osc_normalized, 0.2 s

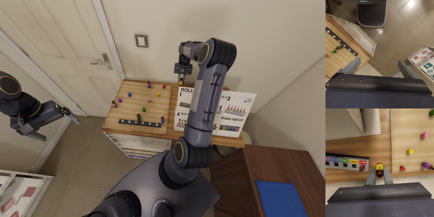R 475 -513 174, 0 0 -100, 68 73 0, 20. L 413 167 324, 0 0 -100, 0 100 0, 110. Base. Head -35 55. Camera 32 -42 739, 47 -33 -82, -58 -82 0

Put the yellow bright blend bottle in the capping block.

[-0.129, -0.274, 0.004, 0.008, 0.006, -0.073, 1.00, 0.000, 0.000, 0.000, 0.000, 0.000, 0.000, -1.00, 0.000, 0.000, 0.000, 0.000, 0.000]
